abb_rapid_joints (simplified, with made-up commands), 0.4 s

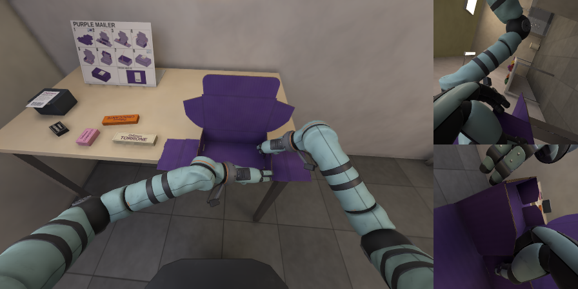R joints 30 33 -11 106 84 -91 -38, 520 -180 832, 46 -5 -89, 5 100 -3, 0, tips 12 35 104, 17 44 105, 4 44 105. L joints 47 24 -57 106 61 -36 -21, 404 -135 846, 35 -50 -79, 14 86 -48, 50, tips 13 -8 105, 18 -70 105, 3 -71 105. Torso joints 212. Base. Head 0 42. Camera 158 0 1329, 62 0 -78, 0 -100 0
T_ROB_R: MoveAbsJ [30.0,32.8,-11.3,106.3,84.2,-90.7,-38.5], v10, fine, tool0;
T_ROB_R: g_MoveTo 0.0;
T_ROB_R: Set_thumb [11.7,34.7,104.0];
T_ROB_R: Set_index [16.6,44.4,104.5];
T_ROB_R: Set_middle [4.1,43.6,104.8];
T_ROB_L: MoveAbsJ [46.7,23.7,-57.0,105.7,60.7,-36.4,-21.2], v10, fine, tool0;
T_ROB_L: g_MoveTo 50.0;
T_ROB_L: Set_thumb [12.6,-8.3,104.5];
T_ROB_L: Set_index [17.7,-70.4,105.1];
T_ROB_L: Set_middle [3.4,-71.3,105.0];
Set_torso [212.5];
Set_base [0.0,0.0,0.0];
Set_head [-0.1,42.0];

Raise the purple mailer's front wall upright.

T_ROB_R: MoveAbsJ [22.3,29.4,-9.6,112.3,72.0,-80.4,-49.7], v80, fine, tool0;
T_ROB_R: Set_thumb [17.8,64.3,87.2];
T_ROB_R: Set_index [16.5,26.7,95.3];
T_ROB_R: Set_middle [4.2,33.5,99.9];
T_ROB_L: MoveAbsJ [47.5,23.5,-56.8,104.8,61.3,-36.2,-21.3], v20, fine, tool0;
T_ROB_L: g_MoveTo 50.5;
T_ROB_L: Set_thumb [12.9,-8.3,104.5];
T_ROB_L: Set_index [17.7,-70.6,105.1];
T_ROB_L: Set_middle [1.7,-71.8,105.2];
Set_base [-0.1,0.0,0.0];
Set_head [-0.3,42.0];
